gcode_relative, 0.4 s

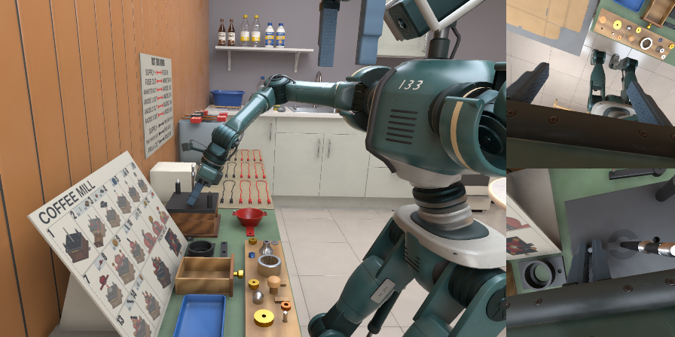R 547 -271 865, 46 -4 -89, -8 -100 0, 7. L 350 261 1248, 0 0 -100, 0 -100 0, 110. Base. Camera 533 688 1224, -16 -95 -26, -99 16 3

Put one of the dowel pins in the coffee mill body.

T1 G91 G1 X0.0 Y0.0 Z0.0 A0.0 B0.0 C0.0 S22.3
